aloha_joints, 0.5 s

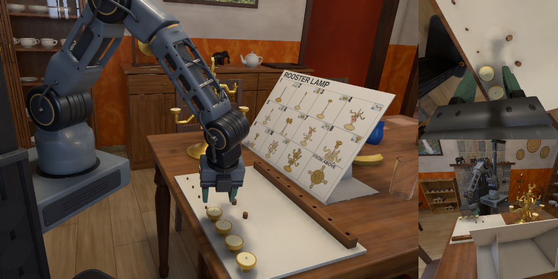R joints 83 33 108 21 50 -133, 159 -402 844, 26 18 -95, 56 -83 0, 52. Torso joints 454. Base. Camera -406 -669 1211, 83 44 -35, 48 -88 4
[1.456, 0.572, 1.892, 0.374, 0.869, -2.326, 0.56, 0.454, 0.000, 0.000, 0.000]

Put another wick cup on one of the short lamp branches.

[1.496, 0.608, 1.885, 0.367, 0.848, -2.368, 0.56, 0.454, 0.000, 0.000, 0.000]
